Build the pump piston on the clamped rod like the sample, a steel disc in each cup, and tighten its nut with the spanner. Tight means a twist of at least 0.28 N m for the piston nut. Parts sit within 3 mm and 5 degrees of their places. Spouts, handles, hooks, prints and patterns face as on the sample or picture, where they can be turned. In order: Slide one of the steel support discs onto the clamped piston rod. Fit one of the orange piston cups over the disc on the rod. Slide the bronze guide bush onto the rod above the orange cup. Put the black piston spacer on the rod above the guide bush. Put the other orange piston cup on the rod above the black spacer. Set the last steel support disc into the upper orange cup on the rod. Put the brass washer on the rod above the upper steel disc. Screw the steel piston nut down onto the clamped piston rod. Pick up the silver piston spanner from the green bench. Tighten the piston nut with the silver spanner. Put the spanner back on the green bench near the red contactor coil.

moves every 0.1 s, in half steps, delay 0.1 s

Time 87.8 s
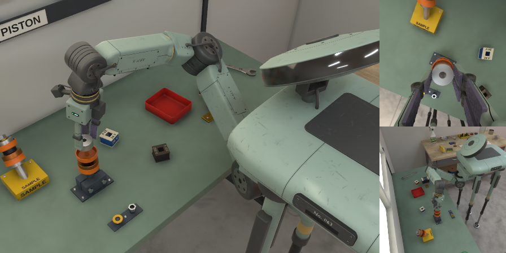C543 R440698449486599506537500593040e515667501

hold
R500510500
R500522500
R500528500
R500528500
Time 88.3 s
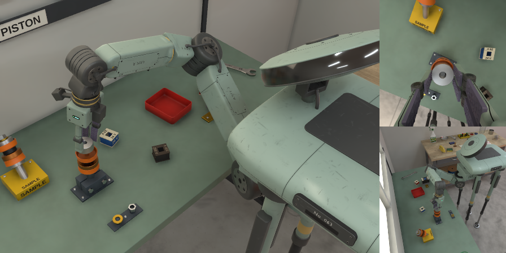C543 R440701449485599506537500593040e515668502

R500522500
R500514500
R500506500
R500502500500500500516
hold
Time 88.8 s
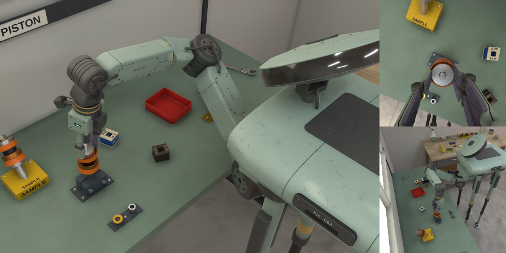C543 R440706449486599506537500593040e515670503

hold
hold
hold
hold
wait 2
R503488499500500500486
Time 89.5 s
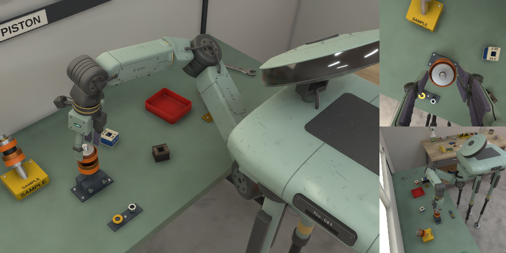C543 R440706449486599506537500593056e515670503

R510476498
R531468489
R548468480e519488502
R553478473e508502506
R547494473500498500500e494518508
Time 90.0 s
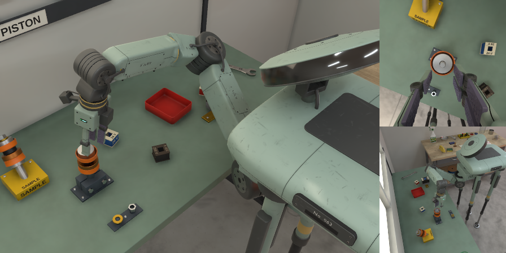C543 R446700446485599506537500593042e518667503

R529504478501490498500e488522508
R516506483502480496500
R508510486502470496500
R507514484500464496500
R508518482501462494500e489510500
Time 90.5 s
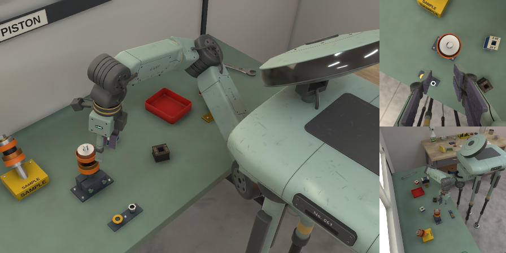C543 R454700441486599505524499597042e515671504

R507520479502464495500
R508522477502464496500
R509524475502464496500
R508522477502464496500
R506522476502464496500
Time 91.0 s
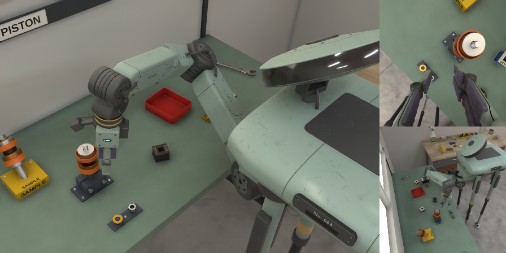C543 R456706435489599502490497599042e511676504

R508524477502462496500
R508522477502464496500
R508522477500464496500
R508524477501462494500
R508524477502462495500e482510492
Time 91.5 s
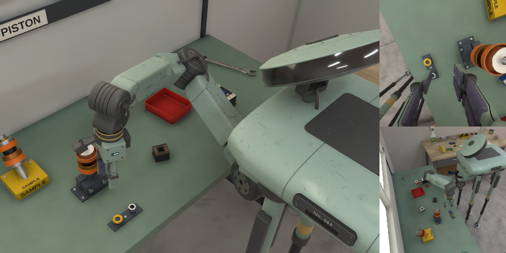C543 R458713428493600500453497588042e503683502

R508522477502464496500e484506491
R508520477502464496500
R507522479502464496500e486504492
R505520483502464496500e497488492
R505516485502466496500e494496493
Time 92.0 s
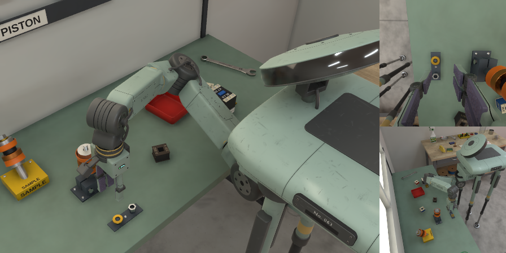C543 R460718423497600500428498569042e500684500

R503514488500468496500
R503514493499472497500
R505528489501484498500
R505542485
R503542488
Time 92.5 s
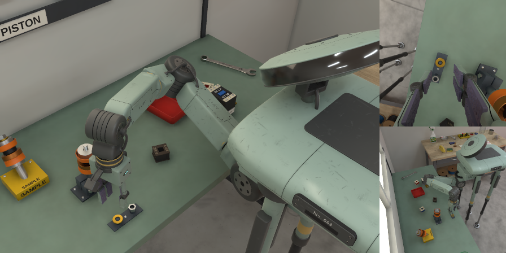C543 R461723419500600500412500548042e497686499

R502532496
R500516500
R500506500
hold
hold
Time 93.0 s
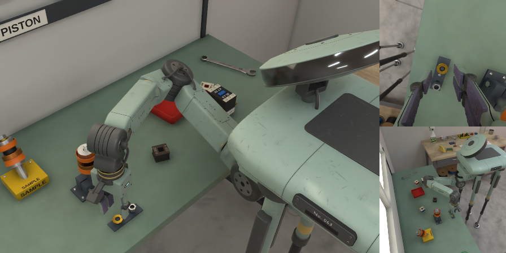C543 R462731418500600500412500548042e496688499

R500510500
R500520500500498500500
R501528503
R501530503
R500526500
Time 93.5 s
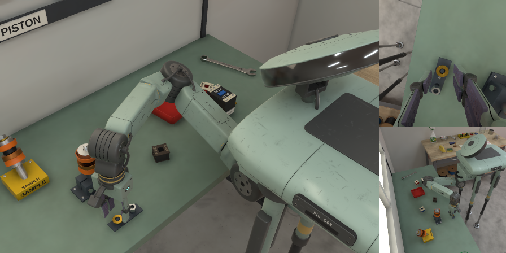C543 R462736418500600500412500547042e496691500

R500520500
R500510500
R500504500
hold
R500500500500500500476
hold
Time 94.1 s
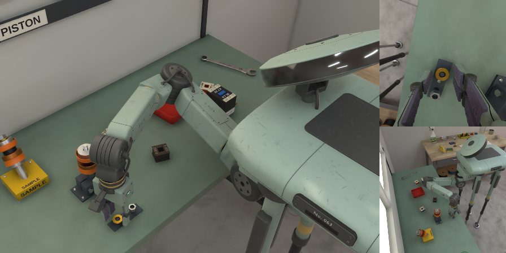C543 R462739418500600500412500547042e496692500

hold
hold
hold
hold
hold
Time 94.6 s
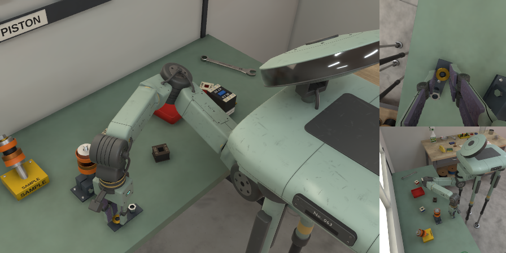C543 R462739418500600500412500547026e496692500

R500500500500500500492
hold
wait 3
R500490500
R500474500
R500452500
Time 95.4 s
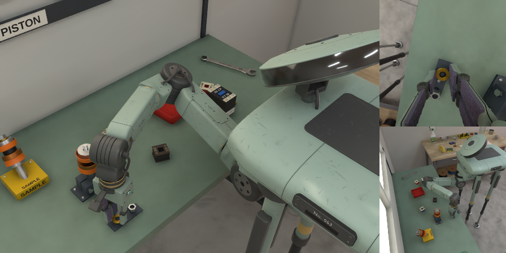C543 R462737418500600500412500547025e496691500

R498432504
R493422510500498500500
R486420518500492500500
R478420530500482500500e514466497
R472426538500472500500e520464500
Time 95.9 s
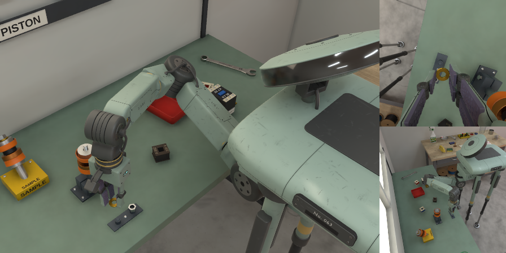C543 R460718421500600500410500544025e499682499

R465424546500466500500e514472497
R463426549502466501500e507480494
R463434549502468501500e514470493
R463444549502472501500e516468494
R458462556502482501500e508484497
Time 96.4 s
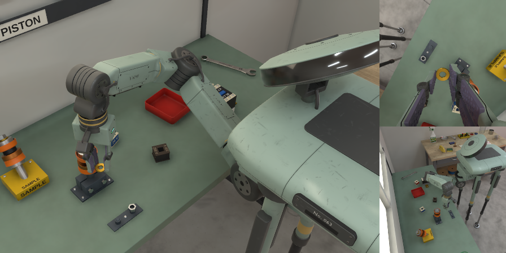C543 R451701432500600499402500518025e501677498

R454480561
R458498556
R466508544e507498505
R481518524e513490506
R492520508e515492506
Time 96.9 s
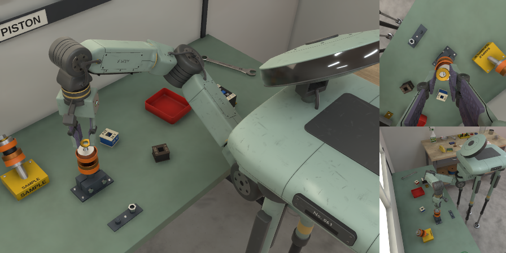C543 R441696446500600500401500510025e503675498

R499514502e509496504
R500506500
hold
hold
R500502504
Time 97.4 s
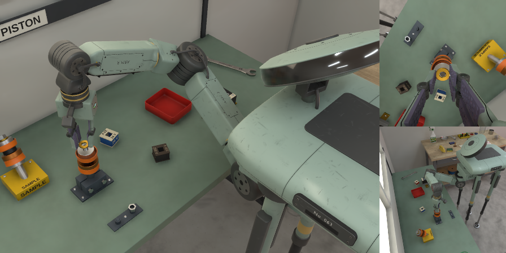C543 R440699448499600500401499510025e505674499

R500506511
R500510509
R500514504
R500516500
R500518500
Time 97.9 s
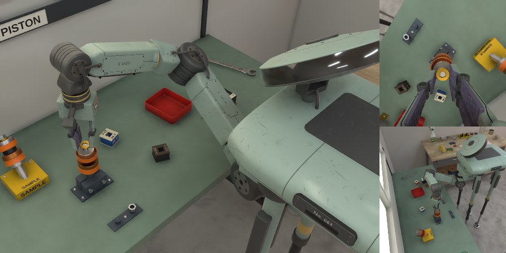C543 R440701449500600500401499510025e506675500

R500516500
R500512500
R500506500
R500504500500500500515
hold
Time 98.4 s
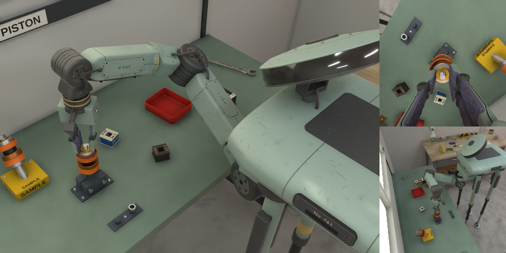C543 R440704449499600500401499510027e506677501

hold
hold
hold
hold
R500488500500500500497
R500474500
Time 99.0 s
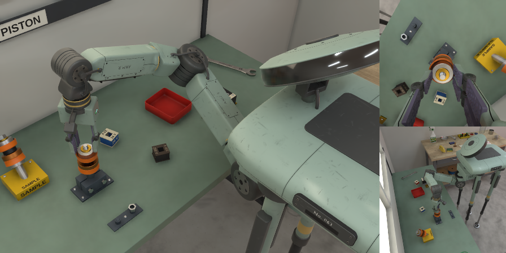C543 R440704449500600500401499510040e506676501

R501452498
R501442498
R506454496
R512474492500496500500
R516492488500486500500
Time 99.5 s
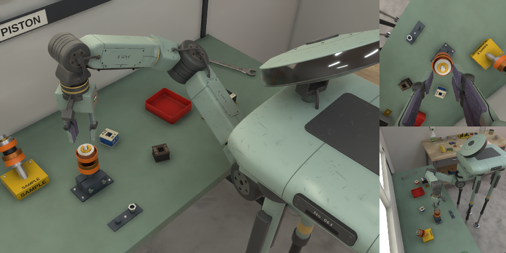C543 R441693448499600500400499510038e506671498

R522508484500476500500
R534522478500468500500
R541530470500464500500
R544530469501466498500
R545532467499464497500
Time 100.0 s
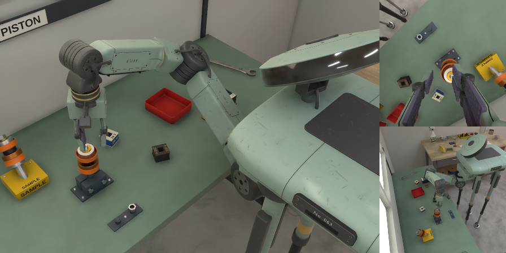C543 R449697442499600500401499484038e506675501

R544530469498464499500e515502511
R544532469500464500500e519496511
R544530469500466500500e508506508
R542530468498464499500
R538530473499464497500
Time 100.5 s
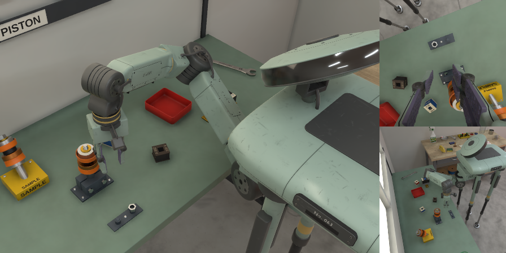C543 R461706434499600500412499452038e508678504

R531528479501466498500
R523526482500470500500e500506504
R517524486498478499500e514490504
R518534488498488499500e513496506
R518550488
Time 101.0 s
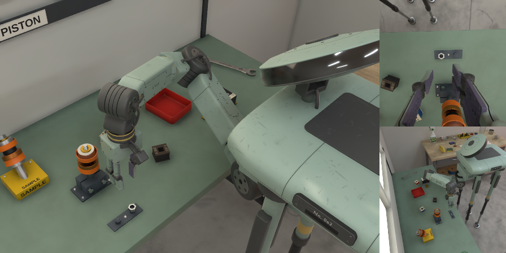C543 R468713428500600500428500431038e509680505

R512562492500500500500
R507570494
R502558496
R500536500
R500514500
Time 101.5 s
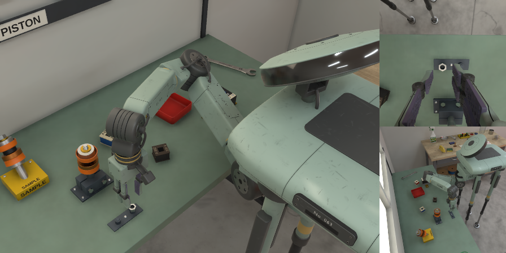C543 R471728427500600500428500430038e508685507

hold
R500500500
hold
R500502500
R500510500
R500520500
R500528500
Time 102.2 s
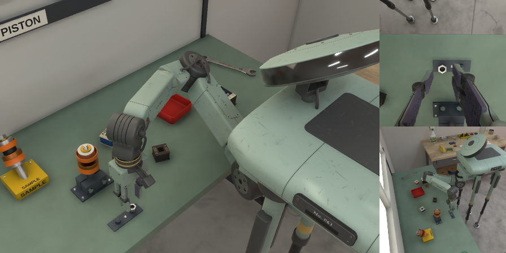C543 R471732427500600500428500430038e508687508

R500532500
R502528501
R502520501
R500510500
hold
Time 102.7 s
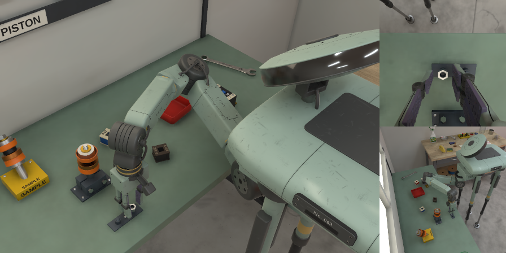C543 R471738427500600500428500430038e508690508

hold
R500500500500500500474
hold
hold
hold
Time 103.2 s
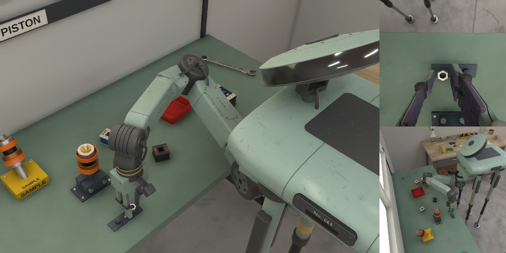C543 R471739427500600500428500430023e508690508

hold
hold
hold
R500500500500500500492
hold
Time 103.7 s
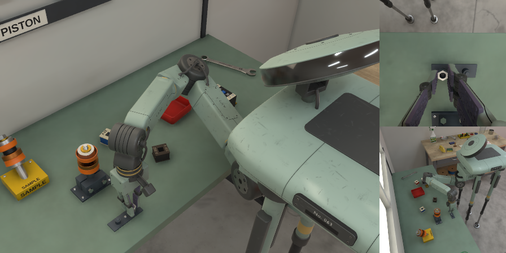C543 R471739427500600500428500430018e508690508

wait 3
R500486500
R500470500
R497446501
R494428504
R490428507
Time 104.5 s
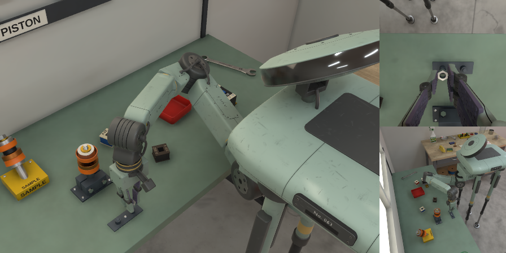C543 R470730427500600500428500430018e509685507

R488442508500498500500
R488462508500488500500
R490476507501476498500
R488478508501468498500e495496496
R485476509502464501500e509476495
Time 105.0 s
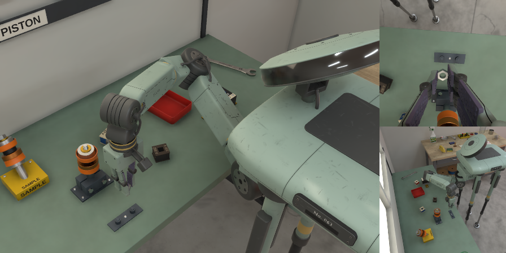C543 R468718429501600499437500422018e508683506

R484472511501462503500e504484495
R482472512499464502500e493504497
R477472514500464500500e492498494
R476472516501462498500e503480493
R478470515502462501500e501482492
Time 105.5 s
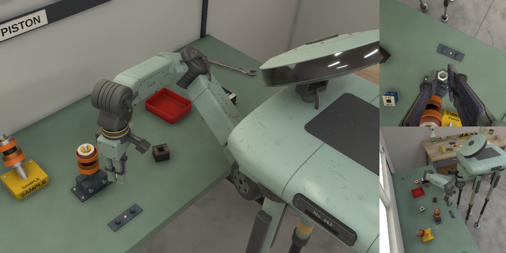C543 R462710432500600499468500405018e508679504

R478470515501462503500e493492490
R477470514500462500500e501482492
R477470514500462500500e502478490
R478470515500462500500e493492490
R476472516500462500500
